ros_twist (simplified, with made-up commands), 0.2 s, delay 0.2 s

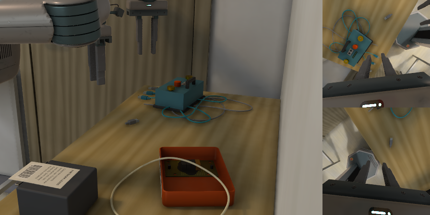R 363 169 142, 0 0 -100, 79 -61 0, 42. L 438 377 197, 0 0 -100, -79 -62 0, 36. Base. Camera 944 -843 466, -32 88 -34, 94 35 2

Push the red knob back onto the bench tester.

finished: true
